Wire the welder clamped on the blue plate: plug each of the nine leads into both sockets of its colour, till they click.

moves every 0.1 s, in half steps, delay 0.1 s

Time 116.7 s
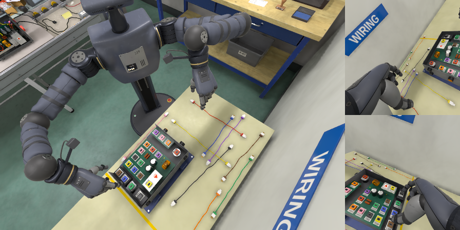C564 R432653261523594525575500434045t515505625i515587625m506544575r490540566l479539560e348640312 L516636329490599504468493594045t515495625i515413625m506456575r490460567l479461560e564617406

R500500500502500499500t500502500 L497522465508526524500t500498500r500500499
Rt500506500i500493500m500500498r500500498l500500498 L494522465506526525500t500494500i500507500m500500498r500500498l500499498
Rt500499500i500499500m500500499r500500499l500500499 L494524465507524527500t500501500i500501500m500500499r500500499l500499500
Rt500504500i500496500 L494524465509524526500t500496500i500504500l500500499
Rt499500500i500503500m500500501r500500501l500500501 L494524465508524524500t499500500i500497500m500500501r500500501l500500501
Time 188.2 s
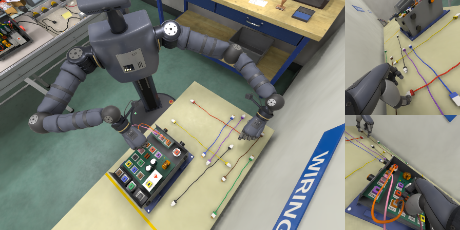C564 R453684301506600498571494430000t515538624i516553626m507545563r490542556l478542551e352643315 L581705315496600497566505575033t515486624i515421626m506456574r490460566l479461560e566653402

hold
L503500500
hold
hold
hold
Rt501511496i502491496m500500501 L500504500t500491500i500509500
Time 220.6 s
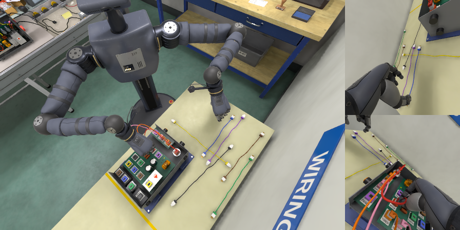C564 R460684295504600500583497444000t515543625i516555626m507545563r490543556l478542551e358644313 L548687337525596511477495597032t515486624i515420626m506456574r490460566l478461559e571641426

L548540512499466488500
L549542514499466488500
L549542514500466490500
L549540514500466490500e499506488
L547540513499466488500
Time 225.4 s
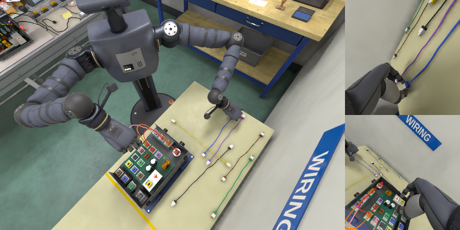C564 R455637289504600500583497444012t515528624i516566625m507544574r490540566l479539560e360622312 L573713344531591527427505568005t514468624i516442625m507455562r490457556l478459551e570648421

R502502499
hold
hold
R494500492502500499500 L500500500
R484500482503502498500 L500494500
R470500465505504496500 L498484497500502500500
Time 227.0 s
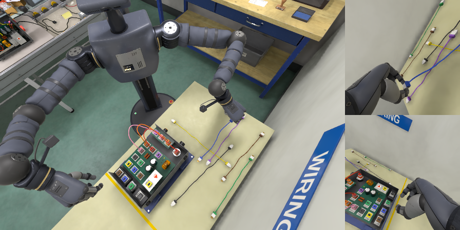C564 R423637252518597519576499435012t515528624i516566625m507544574r490540566l479539560e353627314 L562683326528595511447505585005t516468624i516442625m507455562r490457556l478459551e570642415

R479500478503502498500 L463422438490528507500
R490500490 L464424437490528507500
L466422439491526509500
L467418445491526509500
L469416451493526507500
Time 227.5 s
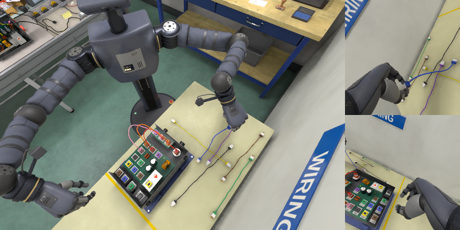C564 R421637249519596521575500434012t515528624i516566625m507544574r490540566l479539560e354626314 L552661309522598497470509595005t516468624i516442625m507455562r490457556l478459551e568638403

L470414458493524507500
L473410463492520506500
Re500500500 L478406469492518506500e488466467
L480404475494518505500e485458466
L480400482494518505500
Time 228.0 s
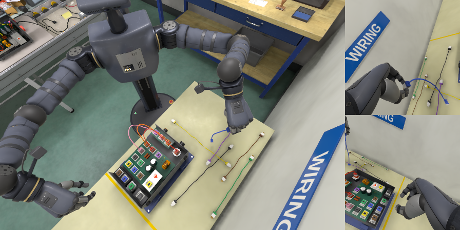C564 R421637249519596521575500434012t515528624i516566625m507544574r490540566l479539560e354626314 L545637299515598488488514598005t516468624i516442625m507455562r490457556l478459551e565630393

L482398488495516506500
L484396492496514505500
L485394493495512504500
L480400492495512504500
L473408490495512504500
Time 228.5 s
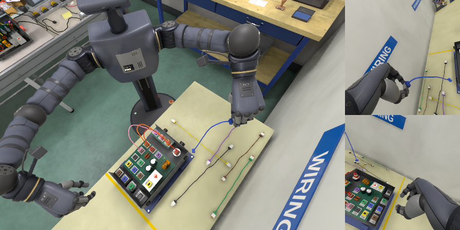C564 R421637249519596521575500434012t515528624i516566625m507544574r490540566l479539560e354626314 L540608296508598482501518598005t516468624i516442625m507455562r490457556l478459551e559618384

L466418487495512504500e469446473
L457428484497512502500t500489497e465450471
L449438480497512502500
L439448477495512504500
L431458473495510504500
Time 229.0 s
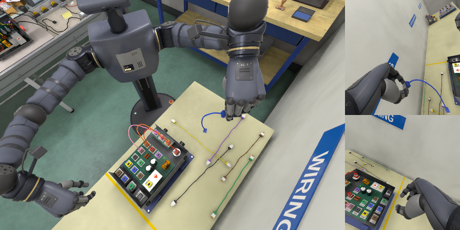C564 R421637249519596521575500434012t515528624i516566625m507544574r490540566l479539560e354626314 L527589291503597478512522597005t515468624i516442625m507455562r490457556l478459551e548606375

L425468471497510502500
L415480468497510502500
L407488463495510504500
L401492463495510504500e451484466
L400494461497510502500e445482468
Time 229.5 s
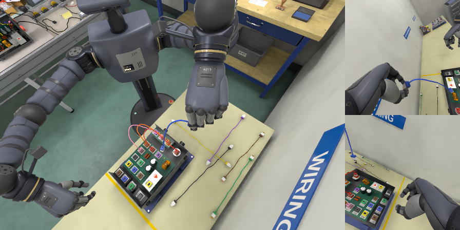C564 R421637249519596521575500434012t515528624i516566625m507544574r490540566l479539560e354626314 L503584281498597475520525595005t515468624i516442625m507455562r490457556l478459551e535600365

L400494461497510502500
L400496461495510504500
L404496463495510504500
L409496467498508504500
L419494470498508504500
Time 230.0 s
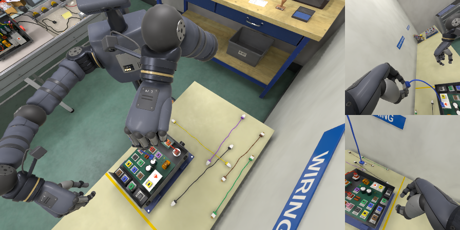C564 R421637249519596521575500434012t515528624i516566625m507544574r490540566l479539560e354626314 L476583271493596473528528592005t515468624i516442625m507455562r490457556l478459551e517597357

L429496473497508502500
L439498477497506502500
L449498480497504502500
L459498485498504501500e464484501
L469498488498504501500e472480505
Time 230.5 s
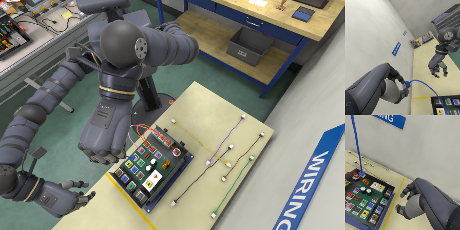C564 R421637249519596521575500434012t515528624i516566625m507544574r490540566l479539560e354626314 L460582265490595472533530590005t515468624i516442625m507455562r490457556l478459551e503593354

Re497492502 L480496492e482486506
L488498497e490492503
hold
hold
hold
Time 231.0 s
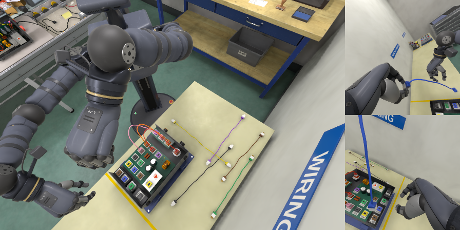C564 R421637249519596521575500434012t515528624i516566625m507544574r490540566l479539560e354625314 L456582264489595471534531589005t515468624i516442625m507455562r490457556l478459551e500591355

hold
hold
hold
R498498501
hold
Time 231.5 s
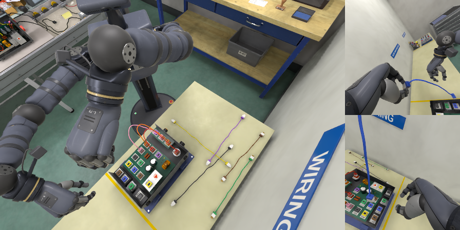C564 R421637249519596521575500434012t515528624i516566625m507544574r490540566l479539560e353625314 L456582264489595471534531589005t515468624i516442625m507455562r490457556l478459551e500591355

hold
hold
hold
hold
hold
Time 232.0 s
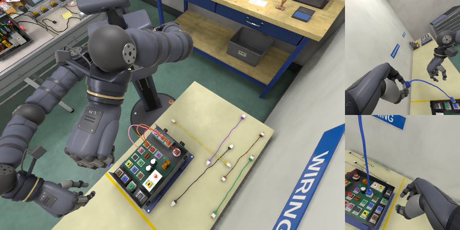C564 R420637249519596521575500434012t515528624i516566625m507544574r490540566l479539560e353625314 L456582264489595471534531589005t515468624i516442625m507455562r490457556l478459551e500591355

hold
hold
hold
hold
hold
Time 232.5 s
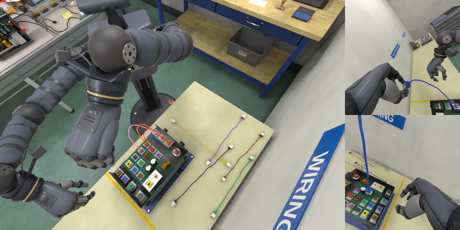C564 R420637249519596521575500434012t515528624i516566625m507544574r490540566l479539560e353625314 L456582264489595471534531589005t515468624i516442625m507455562r490457556l478459551e500591355

hold
hold
hold
hold
hold
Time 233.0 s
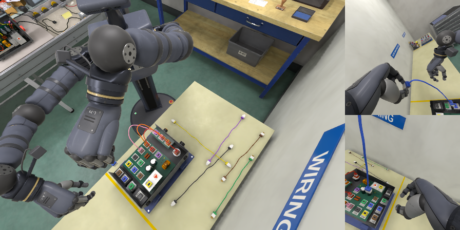C564 R420637249519596521575500434012t515528624i516566625m507544574r490540566l479539560e353625314 L456582264489595471534531589005t515468624i516442625m507455562r490457556l478459551e500591355

hold
hold
hold
hold
hold
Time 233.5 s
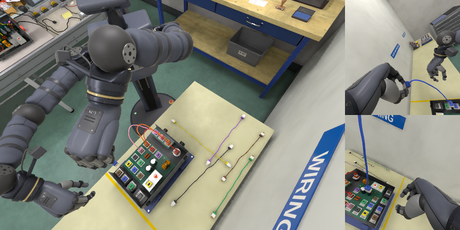C564 R420637249519596521575500434012t515528624i516566625m507544574r490540566l479539560e353625314 L456582264489595471534531589005t515468624i516442625m507455562r490457556l478459551e500591355

hold
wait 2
Lt502489497
hold
R504498505
R509498513
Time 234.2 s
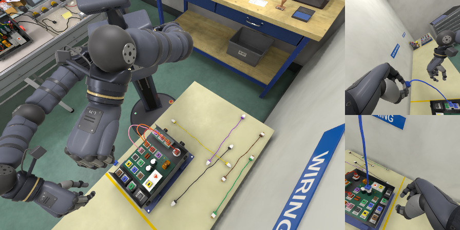C564 R421637249519596521575500434012t515528624i516566625m507544574r490540566l479539560e353625314 L456582264489595471534531589005t515468624i516442625m507455562r490457556l478459551e500591355

R520500525500498500500
R531500539499498498500
R537500548499498498500
R540498552499496498500
R542498551499496498500
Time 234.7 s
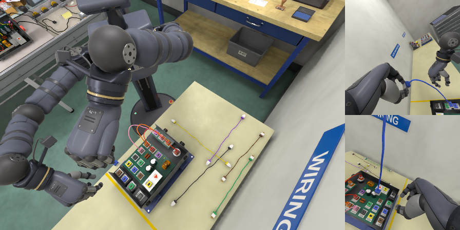C564 R428637259519596520576499435012t515528624i516566625m507544574r490540566l479539560e350627315 L456582264489595471534531589005t515468624i516442625m507455562r490457556l478459551e500591355

R541498550499496498500
R534498544499496498500
R527498535
R518498522
R511498512
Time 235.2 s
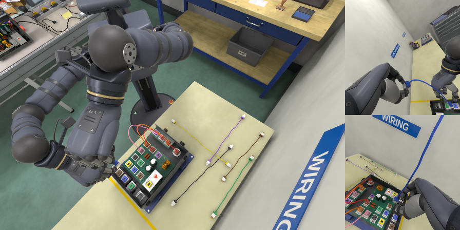C564 R437637270519596519578497437012t515528624i516566625m507544574r490540566l479539560e350628315 L456582264489595471534531589005t515468624i516442625m507455562r490457556l478459551e500591355

R505498506
hold
hold
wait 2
R500500500499500498500t500505500i500495500
R502502499498498497500
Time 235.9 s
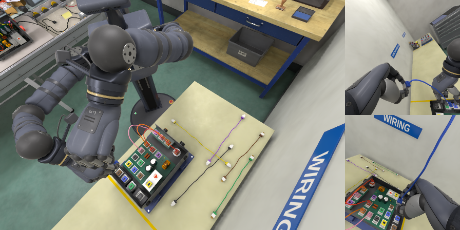C564 R438636271520596519578497437011t515528624i516566625m507544574r490540566l479539560e350628315 L456582264489595471534531589005t515468624i516442625m507455562r490457556l478459551e500591355

R502502499496498495500t500505500i500495500
R502502499496498495500t499505500i500495500
Ri500495500
Rt500505500i501494500
Rt501505500i501494500
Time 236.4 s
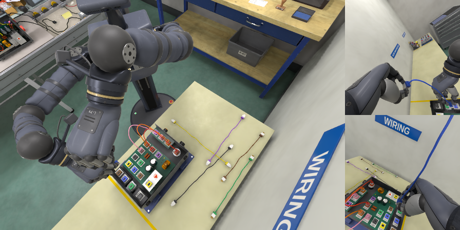C564 R438637271522596517579493439000t515536625i516557626m506544574r490540566l479539560e349630315 L456582264489595471534531589005t515468624i516442625m507455562r490457556l478459551e500591355

Rt500505500i501494500
Rt500506500i501494499
Rt500508499i501493498
R501502502t500507499i500497499
R501504502t500507497i501492497m500500499r500500499 L503504500
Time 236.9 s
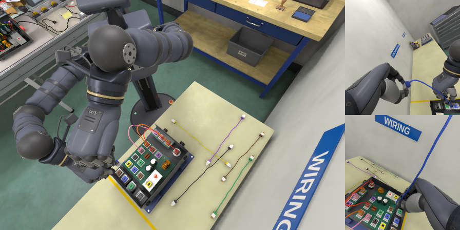C564 R438637271522596518579493439000t515540626i516554626m506544574r490540566l479539560e349630315 L456582264489595471534531589005t515468624i516442625m507455562r490457556l478459551e500591355

R500512500t501511496i502487496m500500497r500500497l500500498 L509518506496498501500e544514500
R502522499501502502500t501515494i503484494 L517534510492496503500e576528502
R504536499502502503500m500500497r500500497l501500497e494506502 L528556515491494504500e595544505
R504544499504502505500m500500497r500500497 L533570518487492507500
R502548499504502505500m500500497r500500497l501501497 L535580521485490506500
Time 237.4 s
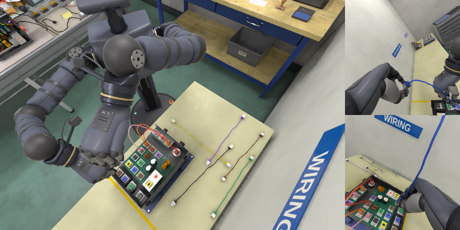C564 R439643271521596519578495438000t516540625i517554626m507544571r490540563l479539557e348632316 L461591266488593465529537588005t515468624i516442625m507455562r490457556l478459551e520601356

R503552500505502504500m500500497r500500497 L535582524485490506500
R501552502505504504500m500500497r500500497l500500498 L533584525486492505500
R501552502505504506500m500500497r500501497l500500498 L532584524486492505500
R502552499505502506500m500500497l500500498 L534584523485492506500e562558532
R503552498504502505500m500500497r500501498l500501498 L535582521485492506500
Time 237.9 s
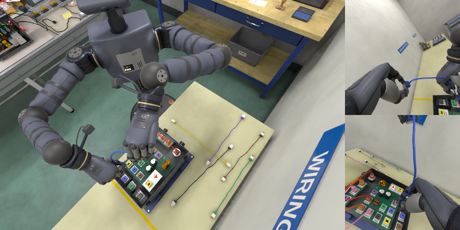C564 R439657271517596522576502436000t516540625i517554626m507544566r490540558l479540553e348637315 L470614271487586450519551584005t516468624i516442625m507455562r490457556l478459551e541618363

R502552499504502505500m500501498 L536582523486490505500
R501552502504502505500r500501499l500501499 L534580523486490505500
R500552500504502505500m500501499l500501499 L530572518486492505500
R502548499502502503500r499501499e498508501 L525560514489494505500
R502542499501502502500r499501499e498508501 L517540510492496503500e514530519
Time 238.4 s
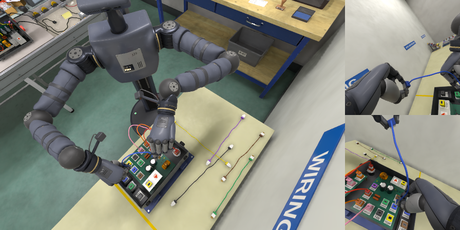C564 R440672271513596526575508435000t516540625i517554626m507545563r490542557l478541551e349642316 L480634276487577438509563577005t516468624i516442625m507455562r490457556l478459551e552635372

R500532500r500502499 L510522507497496500500
R498522501 L502508503
R498514501 L500504500500500500500
R500506500
hold
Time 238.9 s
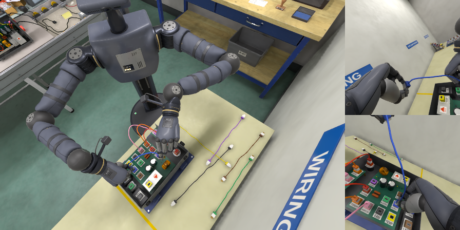C564 R440679270513596526575508434000t516540625i517554626m507545563r490543556l478542551e348644316 L481639277488576436507565575005t516468624i516442625m507455562r490457556l478459551e553637373

hold
hold
hold
R499502498
R499506498498500497500
R499510498
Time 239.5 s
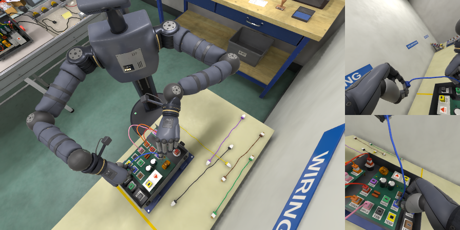C564 R440679270514596525575507434000t516540625i517554626m507545563r490543556l478542551e348644316 L482639277488576436507565575005t516468624i516442625m507455562r490457556l478459551e553637373

R499512498498498497500
R500514500
R500514500
R498518501
R498524501
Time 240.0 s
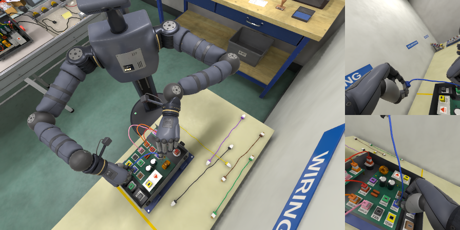C564 R440682270515596524575504435000t516540625i517554626m507545563r490543556l478542551e347646317 L481639277488576436507565575005t516468624i516442625m507455562r490457556l478459551e553637373

R497528502
R497534502
R496538501
R496538501
hold
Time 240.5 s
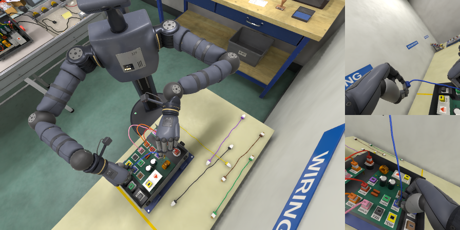C564 R439684270516596523575503434000t516540625i518553626m507545563r490543556l478542551e347647317 L481639278488576436507565575005t515468624i516442625m507455562r490457556l478459551e553637373

R498526501
R497514502
R498504501
R500498500 L500500497
R500496500
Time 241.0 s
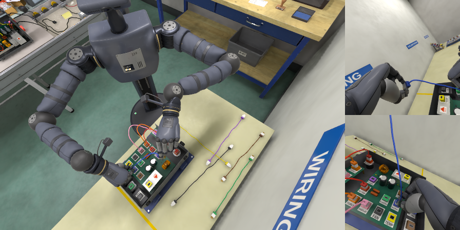C564 R440684270515596524575505435000t516540625i518554626m507545563r490543556l478542551e347647317 L482639277488576436507565576005t516468624i516442625m507455562r490457556l478459551e553637373

R501496502
Rt500513496i501486495
Rt500510497i501489496r499500501
Rt500508498i501491497m500499502r500499502l501500502
R498498501m500499503
Rt500502499i500497499m500499504r500499502l501499502 L494502499502502503500
Rt500490500i499509500m500500506r500498506l501498503 L489504495506504505500
